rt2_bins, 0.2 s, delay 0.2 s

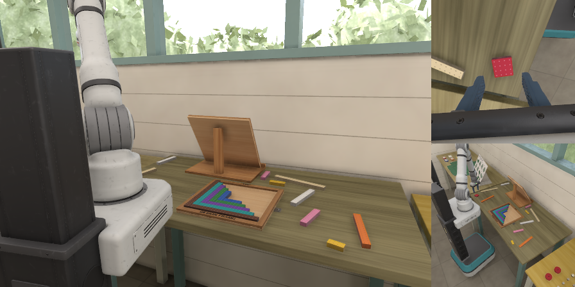R 348 232 91, 0 0 -100, -99 -14 0, 55. Base. Camera -539 -412 440, 94 23 -24, 23 -97 -2

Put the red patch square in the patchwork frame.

0 128 128 128 128 128 128 126 128 128 128
